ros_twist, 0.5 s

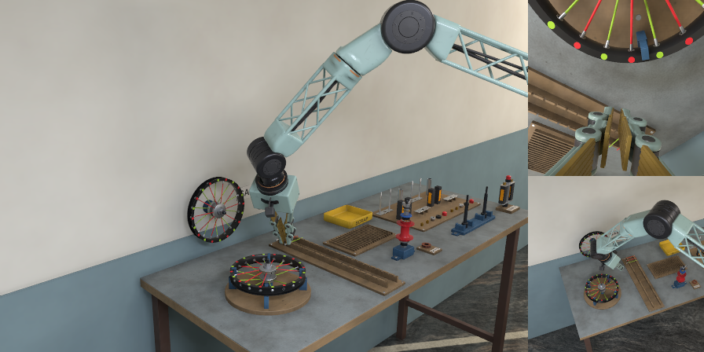R 927 -192 102, -11 -50 -86, 97 -25 2, 10. Base. Camera 802 1319 733, 12 -95 -28, -99 -12 0

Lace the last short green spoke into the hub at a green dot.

twist: {linear: {x: 0.054, y: -0.145, z: -0.080}, angular: {x: 0.08, y: 0.04, z: -0.80}}
gripper: {position: 0.010}
cmd_vel: {linear: {x: 0.000, y: 0.000}, angular: {z: 0.000}}
